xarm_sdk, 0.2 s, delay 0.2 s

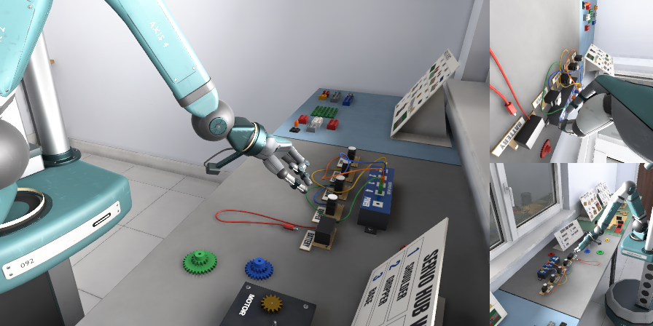R 418 396 102, 74 6 -67, -8 100 1, 7, tips 15 31 125, 15 63 125, 6 44 74. Base. Camera 636 -205 452, -46 77 -44, 86 52 1
arm.set_servo_cartesian([418.2, 395.8, 102.3, 179.0, 47.7, -176.4])
arm.set_gripper_position(64)
arm.move_thumb(14.8, 30.9, 124.7)
arm.move_index(15.2, 62.7, 125.3)
arm.move_middle(6.4, 43.6, 74.3)
base.move(0.0, 0.0, 0.0)

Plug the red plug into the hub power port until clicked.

arm.set_servo_cartesian([400.0, 369.8, 45.8, 180.1, 45.9, -176.5])
arm.set_gripper_position(63)
arm.move_thumb(15.0, 31.3, 124.5)
arm.move_index(15.4, 62.4, 125.5)
arm.move_middle(6.3, 43.0, 74.1)
